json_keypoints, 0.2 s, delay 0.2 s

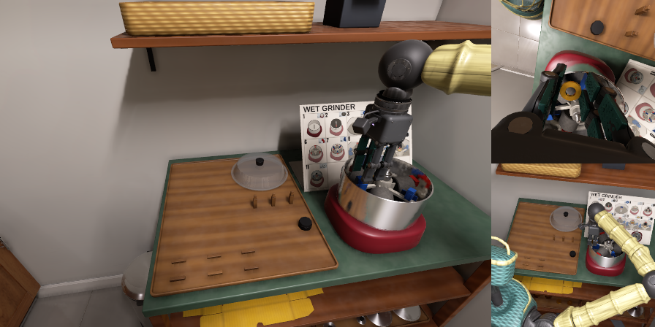R 640 -212 233, -1 1 -100, 96 29 0, 32. Base. Head 8 34. Camera 138 11 565, 82 11 -56, 14 -99 0
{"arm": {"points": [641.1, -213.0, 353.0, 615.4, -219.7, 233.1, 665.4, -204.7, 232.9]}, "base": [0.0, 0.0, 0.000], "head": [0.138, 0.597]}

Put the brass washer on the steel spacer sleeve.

{"arm": {"points": [698.0, -273.0, 350.3, 688.5, -276.1, 230.3, 707.6, -270.4, 230.3]}, "base": [-0.1, 0.1, 0.000], "head": [0.136, 0.597]}
